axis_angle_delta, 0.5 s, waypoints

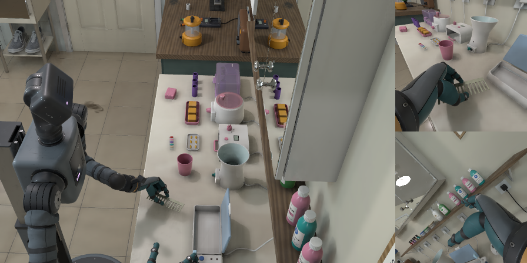R 452 -336 397, 42 91 2, 88 -41 23, 96, tips 15 -12 123, 21 106 124, 4 106 125, -13 107 122, -28 104 102. L 376 113 57, 57 -25 -79, -40 -92 0, 16, tips 15 -25 124, 15 -67 125, 6 -44 64, -10 -41 57, -22 -41 52. Camera 508 -946 1396, 0 74 -68, 100 2 2

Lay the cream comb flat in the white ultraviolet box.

right position: 0.0 0.0 0.0; rotation: -0.94 -0.33 0.05 0.1
left position: 4.3 -3.0 3.2; rotation: 0.01 0.02 -1.00 16.2; gripper: 0.1; thumb: 0.0 -0.8 -0.2; index: 0.1 0.9 -0.2; middle: 0.0 -0.1 -0.1; ring: -0.1 -0.2 -0.2; little: 0.0 0.0 0.0
